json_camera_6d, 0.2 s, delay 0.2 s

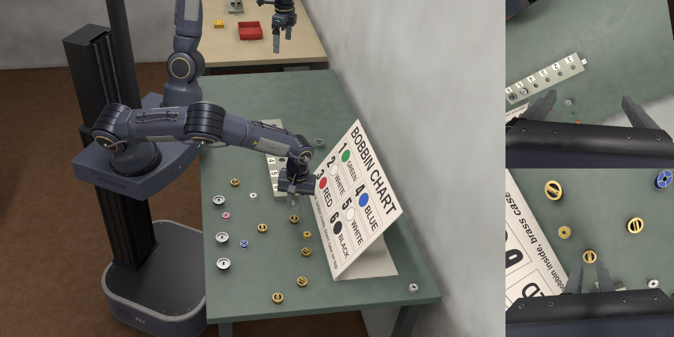R 133 117 1538, 0 76 64, -98 -11 14, 22. L 109 -462 1801, -1 76 65, 41 -59 70, 110. Base. Camera 1155, 0 -76 -65
{"right": {"position": [0.133, 0.117, 1.538], "rotation": [-0.179, 0.634, -0.753, -0.984, -0.115, 0.137], "gripper": 0.022}, "left": {"position": [0.109, -0.462, 1.801], "rotation": [-0.913, -0.267, 0.308, 0.407, -0.589, 0.698], "gripper": 0.110}, "base": [0.000, 0.000, 0.000]}

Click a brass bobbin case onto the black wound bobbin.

{"right": {"position": [0.134, 0.139, 1.556], "rotation": [-0.162, 0.635, -0.755, -0.987, -0.105, 0.123], "gripper": 0.022}, "left": {"position": [0.109, -0.462, 1.801], "rotation": [-0.913, -0.266, 0.308, 0.407, -0.590, 0.698], "gripper": 0.110}, "base": [0.000, 0.000, -0.001]}
